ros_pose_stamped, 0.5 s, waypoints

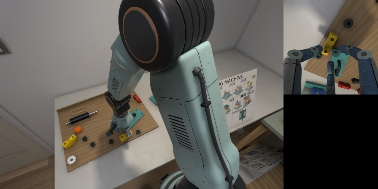R 348 16 88, -1 -1 -100, 99 -13 -1, 43, tips 0 -30 146, 26 15 147, -25 15 147. Base. Head -39 48. Camera 34 161 721, 52 -42 -74, -63 -78 0
pose: {position: {x: 0.3484, y: 0.0163, z: 0.0881}, orientation: {x: -0.751, y: -0.660, z: 0.004, w: 0.000}}
gripper: {position: 0.0428}
thumb: {thumb_x: 0.0000, thumb_y: -0.0295, thumb_z: 0.1463}
index: {index_x: 0.0256, index_y: 0.0147, index_z: 0.1467}
middle: {middle_x: -0.0253, middle_y: 0.0147, middle_z: 0.1468}
base: {forward: 0.0000, left: 0.0000, turn_left: 0.000}
head: {pan: -0.680, tilt: 0.838}

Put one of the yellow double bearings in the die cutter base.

pose: {position: {x: 0.3460, y: 0.0247, z: 0.0865}, orientation: {x: -0.726, y: -0.688, z: 0.003, w: 0.004}}
gripper: {position: 0.0434}
thumb: {thumb_x: 0.0000, thumb_y: -0.0297, thumb_z: 0.1464}
index: {index_x: 0.0258, index_y: 0.0149, index_z: 0.1468}
middle: {middle_x: -0.0256, middle_y: 0.0148, middle_z: 0.1469}
base: {forward: -0.0002, left: 0.0000, turn_left: 0.000}
head: {pan: -0.678, tilt: 0.838}
